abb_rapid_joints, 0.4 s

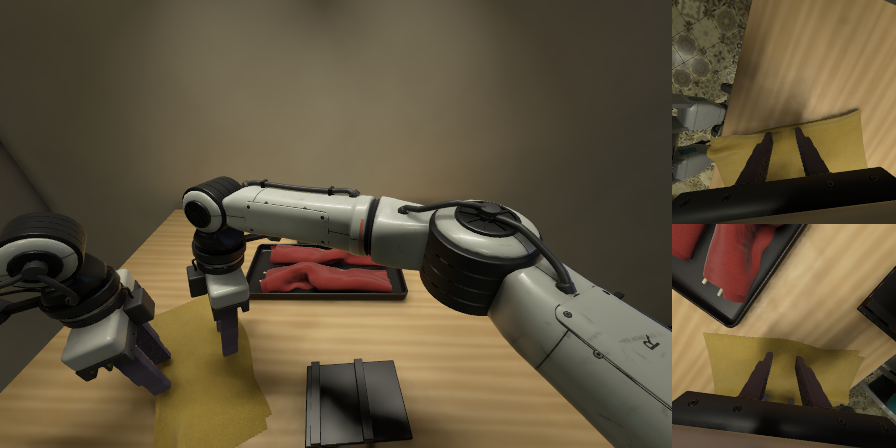R joints 91 -18 -93 55 100 -81 -49, 424 193 32, -9 15 -98, -86 -51 0, 41. L joints 85 71 -85 125 -91 87 172, 367 282 27, 3 -6 -100, 88 47 0, 41. Torso joints 316. Base. Head 0 34. Camera 158 0 454, 82 0 -57, 0 -100 0
T_ROB_R: MoveAbsJ [91.1,-18.0,-92.8,54.7,100.4,-81.3,-48.7], vmax, fine, tool0;
T_ROB_R: g_MoveTo 41.1;
T_ROB_L: MoveAbsJ [84.9,71.5,-85.5,125.4,-90.7,86.9,171.9], vmax, fine, tool0;
T_ROB_L: g_MoveTo 41.2;
Set_torso [316.4];
Set_base [0.0,0.0,0.0];
Set_head [0.0,34.5];

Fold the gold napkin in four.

T_ROB_R: MoveAbsJ [89.5,-17.3,-93.5,56.6,99.3,-79.6,-47.8], vmax, fine, tool0;
T_ROB_L: MoveAbsJ [83.6,71.8,-86.1,125.9,-92.1,85.6,172.1], vmax, fine, tool0;
Set_head [0.1,34.6];
